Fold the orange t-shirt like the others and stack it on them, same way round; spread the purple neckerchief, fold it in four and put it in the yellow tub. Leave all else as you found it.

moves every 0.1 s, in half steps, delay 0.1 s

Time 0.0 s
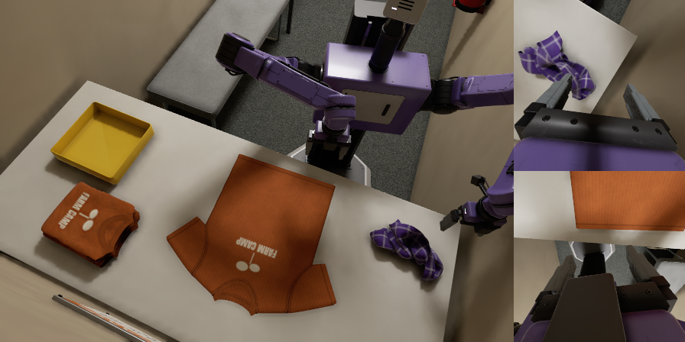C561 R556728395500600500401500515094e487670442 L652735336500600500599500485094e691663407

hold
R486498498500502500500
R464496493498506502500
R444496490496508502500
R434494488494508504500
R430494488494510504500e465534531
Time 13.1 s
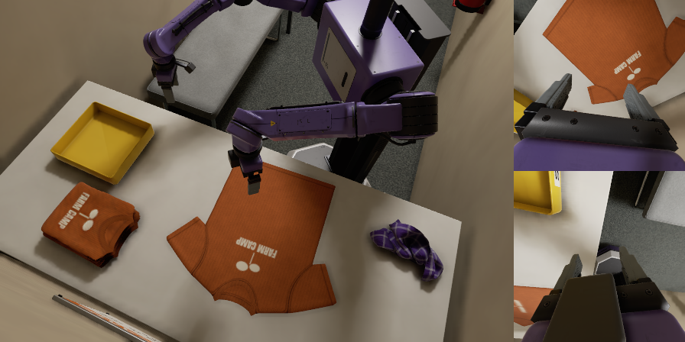C561 R428736462500600500504500600070e490671517 L496705361500600500530500405094e577633357

B540500500
B549500499
B550500499
B543500498
B529500499
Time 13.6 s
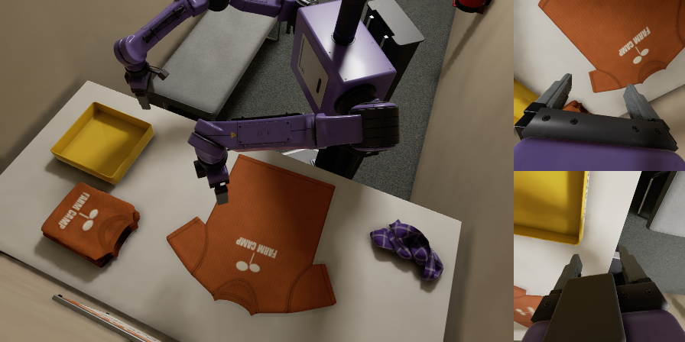C561 R404738454501600500504500600070e467671510 L472706353501600500530500405094e555633350

B512500500
B502500504
B499500512
B500500522
B501500531
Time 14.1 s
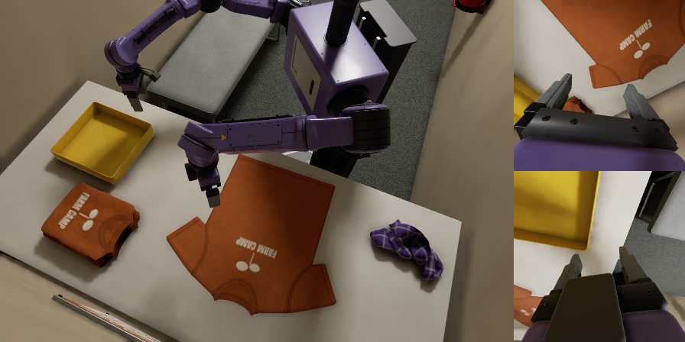C561 R402736449500600499501501600070e463671506 L473705351500600500533500406094e555633349

R498502494 L498504494 B502500538
B502500545
B502500552
R502498500 L504498500 B502500558
R500500498 B503500564
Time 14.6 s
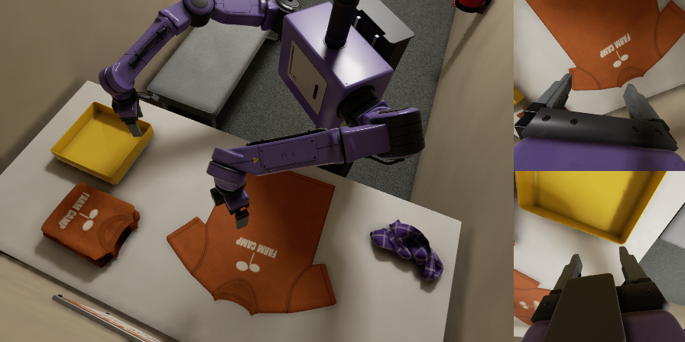C561 R405736419500600500484500599070e455671485 L493705334500600500549500413094e574633347

B503500569
B503500573
R502498498 B503500577
B504500580
B504500582
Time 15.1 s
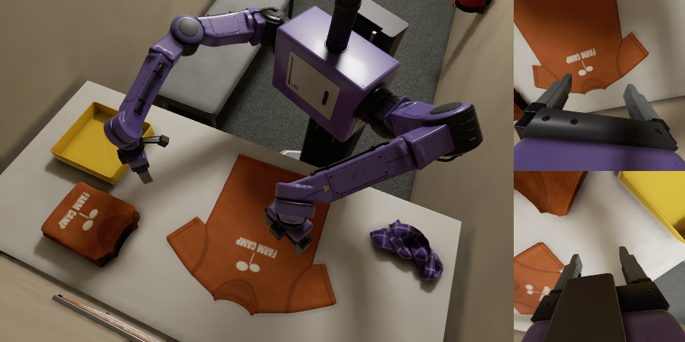C561 R419737378500600500460500592070e450671459 L524705318500600500569500428094e597633350

L502500500 B503500583
B503500583
B504500582
B504500581
B503500579
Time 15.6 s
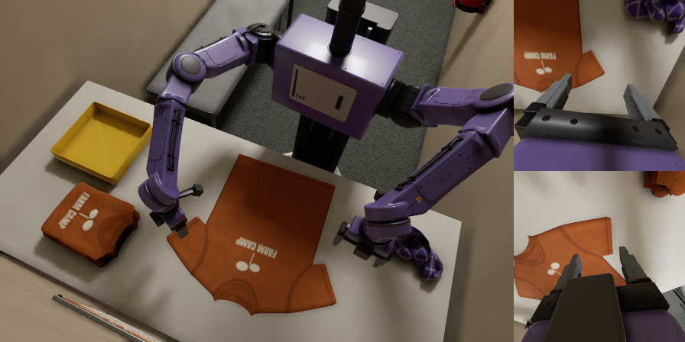C561 R449736334500600500434500575070e454671421 L568705310500600500588500452094e627633362

B503500575
B503500571
R500500502 B503500566
L498500500 B503500560
R498500502 B503500554
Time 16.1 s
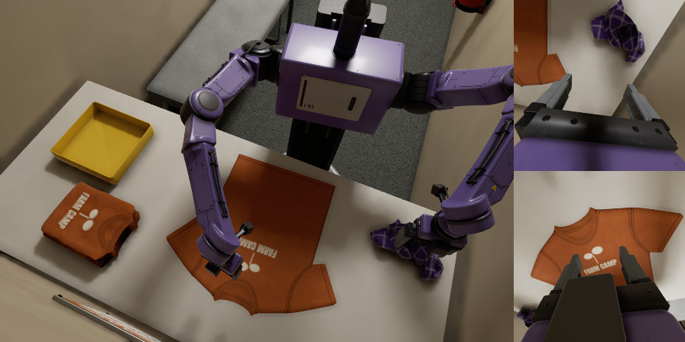C561 R488737304500600500415500553070e470671385 L609705314500600500598500480094e652633384

B502500547
L498498500 B502500540
B501500532
B501500524
R496500500 L498500500 B501500515
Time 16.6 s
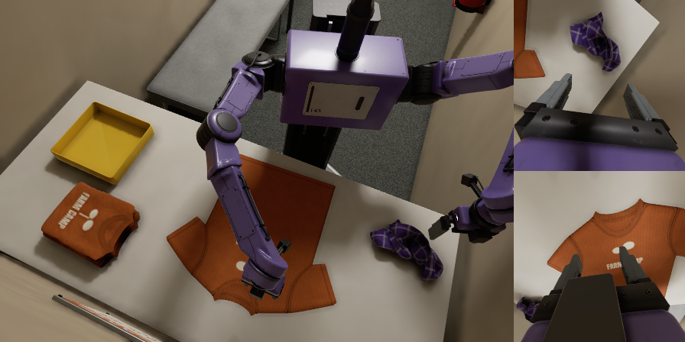C561 R508737294500600500409500541070e479671373 L627705320500600500600500493094e660633395

R494500502 L496500500 B501500507
hold
hold
hold
R502500500
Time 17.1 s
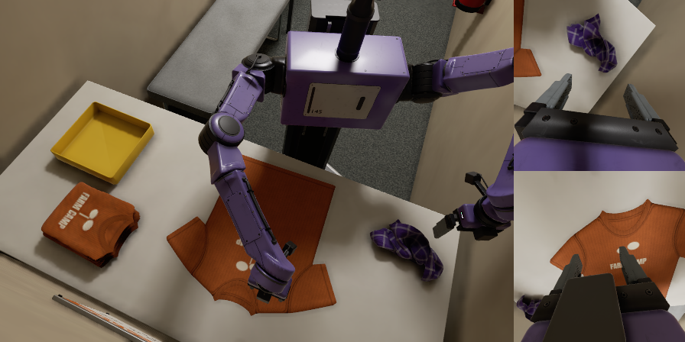C561 R510737293500600500408500539070e481670371 L629705321500600500600500495094e661633397

hold
hold
hold
hold
Le508506498
Le524522493
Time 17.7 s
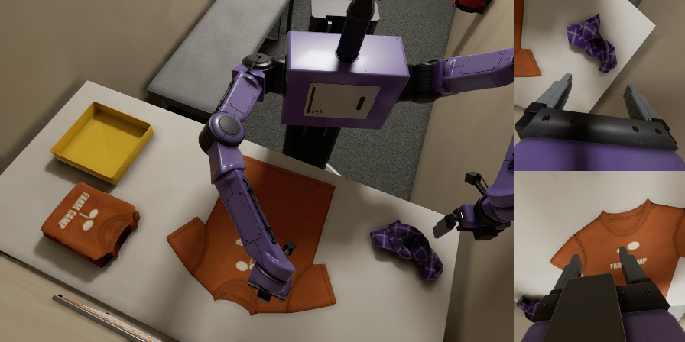C561 R511737293500600500408500539070e481671371 L629705321500600500600500495094e662633397

Le540538489
Le546548485
Le545550483
L498502502500500500476e536546487
R500502500 L490506510e522528493
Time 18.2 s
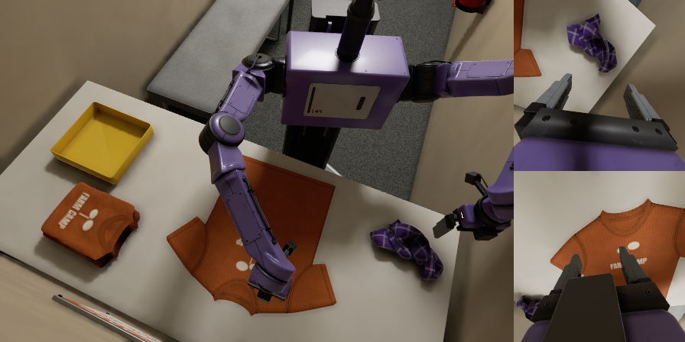C561 R511737293500600500408500539070e481671371 L629705321500600500600500495090e671643394

R500506500 L479510517500502500500
R500508500 L469514525500504500500
R500510500 L461518531
R502510500 L455522537500504500500
R502510500 L451526543500506500500
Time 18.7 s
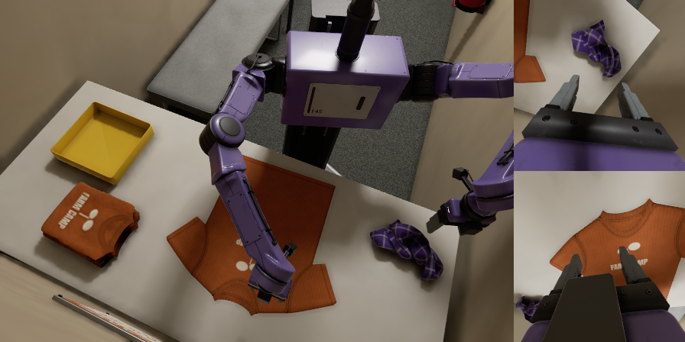C561 R511739293500600500408500539070e481671370 L622709327500600500600500493070e672644394

R502512500 L445530548500506500500e496498500
R502514500 L440532552500506500500e494498496
R502516498500498500500 L434534556500506502500
R502516498 L430536558500508502500
R502520500 L424540562502508500500
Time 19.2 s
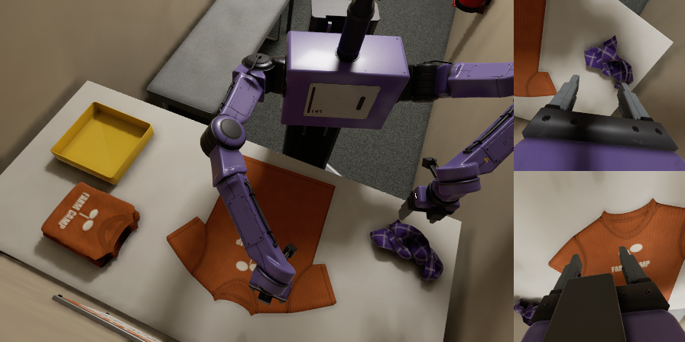C561 R511742292500600500408500538070e482673370 L607717340500600499599500487070e669642393

R504520500 L422542564502508500500e467488479
R504522500 L420546566500508500500e461490475
R504522498 L420548568500510502500e455490471
R504522498 L420550570500510502500e445488468
R502524498500498500500 L420550570502510502500e435490466
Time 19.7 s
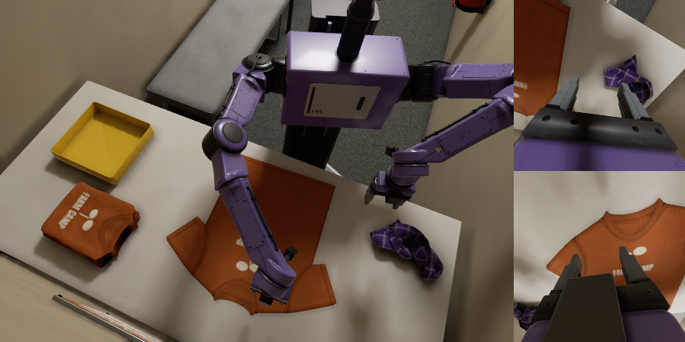C561 R512746292500600500408500538070e482675369 L591727353501600500598499481070e661639388

R502526500 L418552568500512502500e427494464
R504526498 L420554566500512502500e419498464
R504528498 L424558562500510502500e413502465
R504528498 L428560558500506502500e409506467
R506530498500498500500 L432562554500506502500e407512469
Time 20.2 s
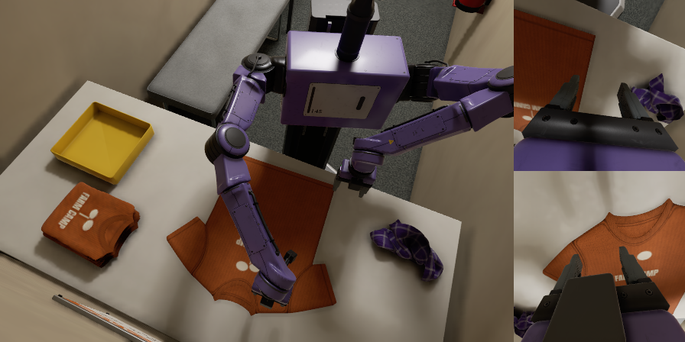C561 R513753292500600500407500537070e484679368 L571741370501600500596499473070e639638379

R506530498 L436562550500506502500e409516473
R504532498 L443562546500506502500e411522479
R504530498 L449560540500506502500
R506530500 L455558535500506500500
R506526498498498500500 L461554529500506500500
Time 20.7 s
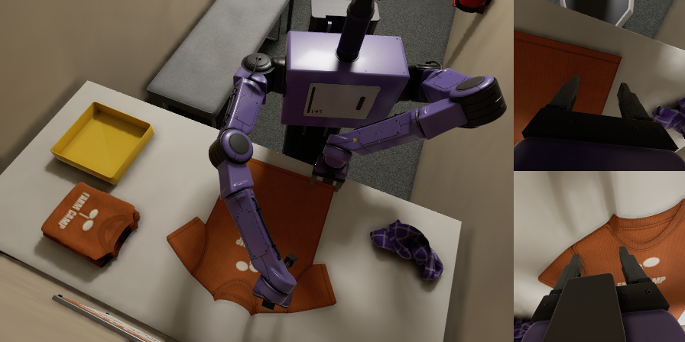C561 R514760291500600500407500537070e486682367 L559754380500600500595499468070e622641375

R504524498 L467550525
R502522498 L473544521500504502500
R502518500 L477536517500504502500e464524493
R502512500 L484528514e474520493
R502508500 L490516508e486512496
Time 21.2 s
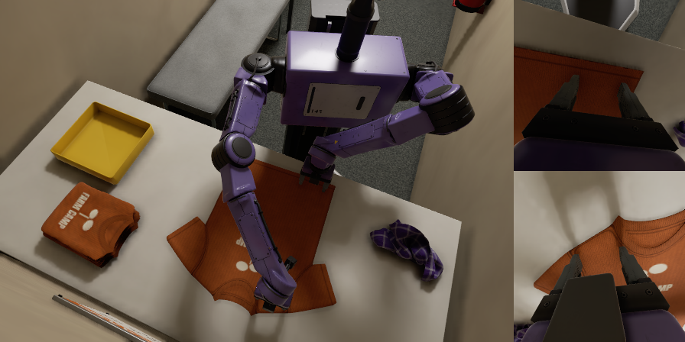C561 R515766291500600500407500536070e488686367 L552765386500600500594500465070e606648373

Le494504500
hold
hold
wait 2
R500504500 L500502500
R500506500 L500504500
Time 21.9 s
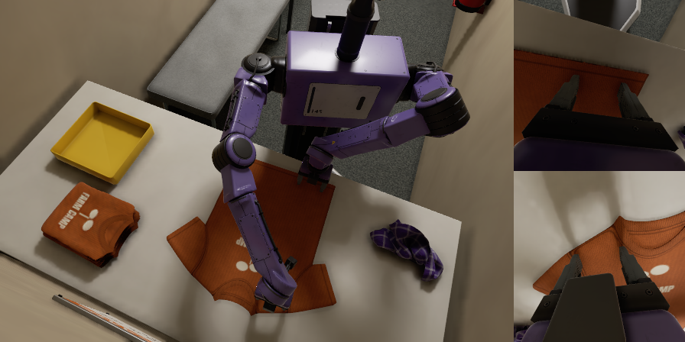C561 R515766291500600499407500536070e488686367 L551766386500600500594500465070e605648373

R502508500 L500506500
R502508500 L500506500
R500508500 L500506500
R500506500 L500506500
R500506500
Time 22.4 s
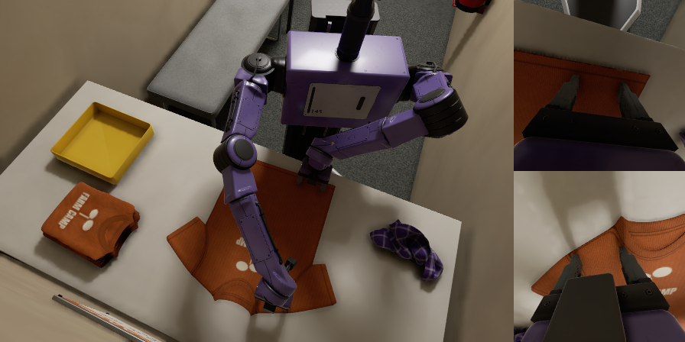C561 R515768291500600500407500536070e488687367 L551768386500600500594500465070e604649373

R500506500 L500504500
R500508500 L502504500
R500508500 L500506500
L500506500
hold
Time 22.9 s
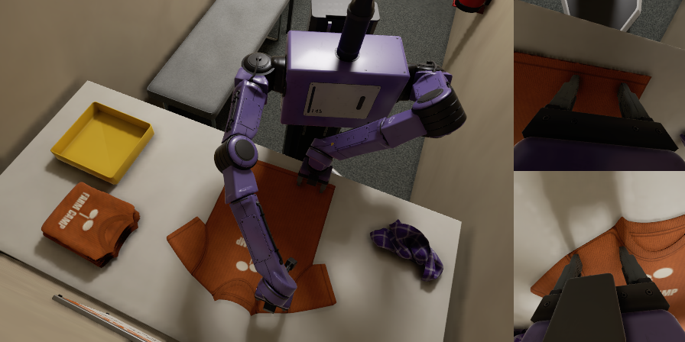C561 R515769291500600499407500536070e489688367 L551769386500600500594500465070e604650373

R500508500502500500490 L500504500500500500490
R500508500502500500490 L500506500500500500490
L500504500500502500490
hold
R500506500500500500492
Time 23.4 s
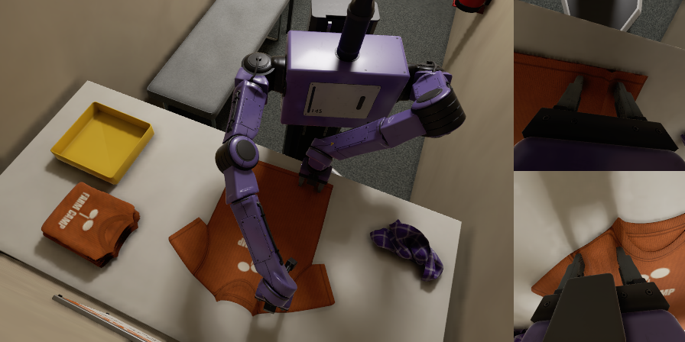C561 R515769291500600500407500536060e490688366 L551769386500600499593500464053e603649373

hold
R498508500500500500493 L502504498502500500492
hold
R498506500500500500492 L500504498500500500492
hold
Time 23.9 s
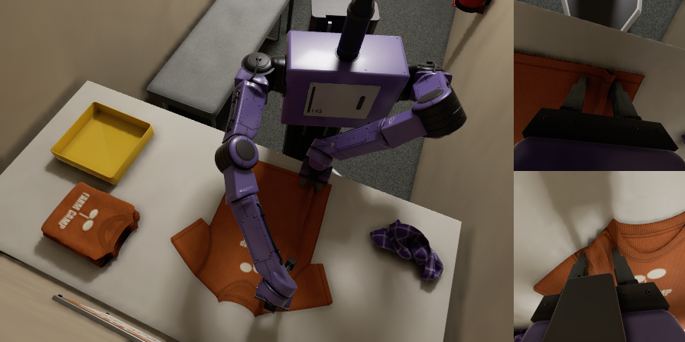C561 R515769291500600500407500536039e489688366 L551769386500600500593500464038e604650373

R500508500500500500492 L500504500500500500493
hold
R500506500500500500492 L500504500500500500491
hold
R498508500500500500493 L500504500500500498493
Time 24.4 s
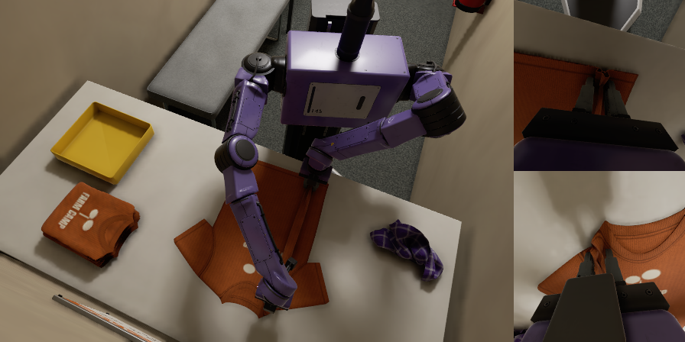C561 R515769291500600499407500536023e489687367 L551769386500600499593500464023e603649373

hold
R498506500502500500492 L500504498502500500492
R500506500502500500492 L502504498502500500492
R500508500500500500495
L502504500500500500495
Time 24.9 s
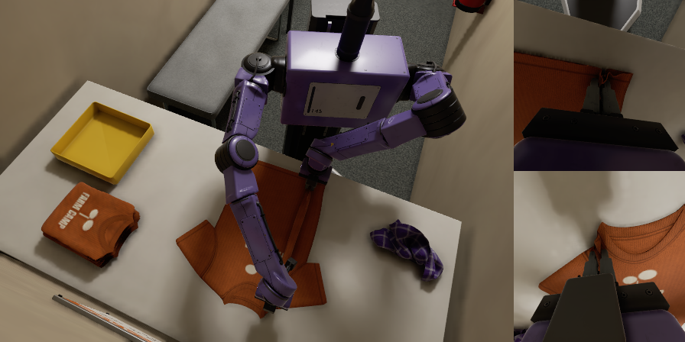C561 R515769291500600500407500536006e489688366 L551769386500600500593500464008e604650373

L500506500
hold
L500504500
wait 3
R500504500 L500502500
R500494500e502492500 L500492500e498490500
R498478500e502476500 L500476500e498474500
